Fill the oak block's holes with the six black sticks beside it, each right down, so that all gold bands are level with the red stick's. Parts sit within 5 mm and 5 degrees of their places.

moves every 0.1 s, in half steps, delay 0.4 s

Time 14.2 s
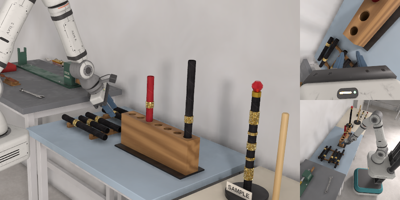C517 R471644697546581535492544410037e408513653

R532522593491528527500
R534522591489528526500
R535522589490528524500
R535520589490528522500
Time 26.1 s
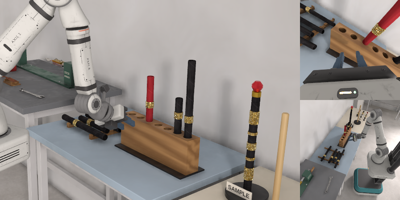C517 R483647667555559559583456466037e430522631

R451516554467482506500
R453514554467480506500
R458514557467480506500
R462512560467480506500
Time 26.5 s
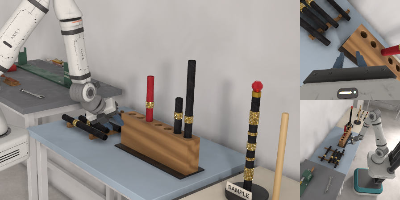C517 R474651677548572550587453485037e424519640

R464512561469480507500
R467510564471478509500
R469510566470476511500
R474510568472476513500
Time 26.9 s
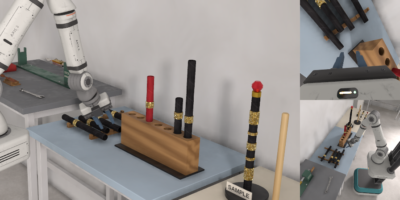C517 R464654688538585537589456508037e416517651

R476508570474476514500
R476508570475476516500
R476506570479476519500
R480504569480476520500
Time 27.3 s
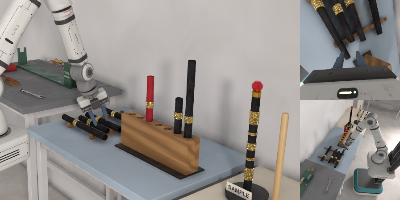C517 R457656702527593523589467532037e411517661

R483502566482476520500
R486502554485480517500
R490500539488484514500
R494500523494490509500
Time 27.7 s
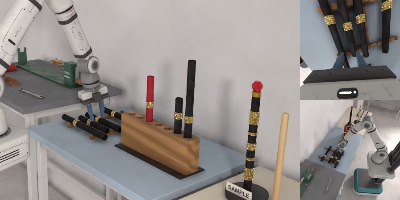C517 R452658717512599510585484551037e410522671

hold
hold
hold
hold
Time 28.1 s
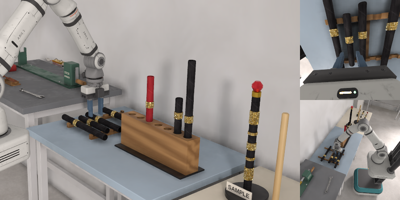C517 R450658727500600500577500563037e411528680

R500522500
R500546500
R500560500
R502558500500500500494
